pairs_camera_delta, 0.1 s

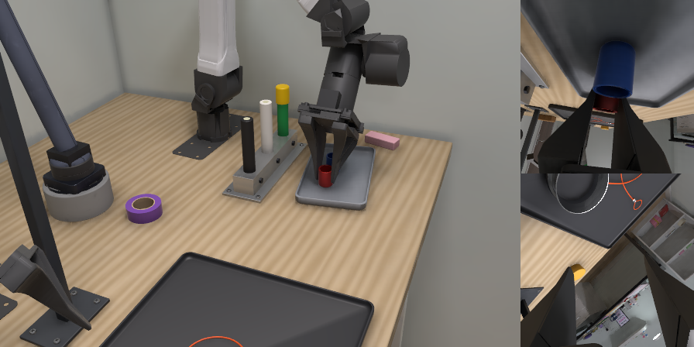R -170 148 421, 72 66 22, 61 -75 26, 75. L 106 1 852, -24 97 -8, 91 20 -36, 23. Camera 458, -4 -86 -50

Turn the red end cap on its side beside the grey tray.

L: position x=+0 y=-4 z=-12 rotation rx=+6.1 ry=+3.6 rz=-2.6 grip=-10
